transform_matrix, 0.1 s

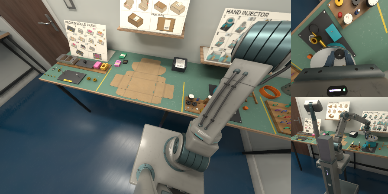R 507 -249 130, 0 1 -100, 52 86 1, 30. Base. Camera -10 168 634, 51 14 -85, 26 -97 0
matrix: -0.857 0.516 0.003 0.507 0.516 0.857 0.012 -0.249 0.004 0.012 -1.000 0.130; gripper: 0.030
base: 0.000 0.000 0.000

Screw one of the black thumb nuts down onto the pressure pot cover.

matrix: -0.835 0.550 0.003 0.506 0.550 0.835 0.012 -0.248 0.004 0.012 -1.000 0.129; gripper: 0.023
